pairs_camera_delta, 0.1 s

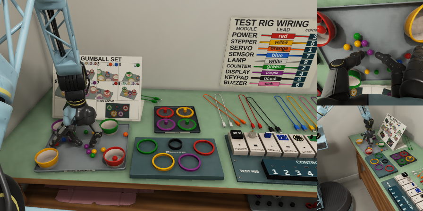R -289 143 947, -1 84 54, -100 -4 4, 28, tips 0 -27 176, 30 120 161, 0 24 178, -30 124 157. Camera 679, 1 -84 -54

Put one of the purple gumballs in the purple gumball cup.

position x=+0 y=+7 z=+5 rotation rx=+0.2 ry=-0.5 rz=-0.3 grip=-7 thumb thumb_x=+0 thumb_y=+3 thumb_z=+0 index index_x=+0 index_y=+4 index_z=-4 middle middle_x=+0 middle_y=-4 middle_z=+0 ring ring_x=+0 ring_y=+0 ring_z=+0
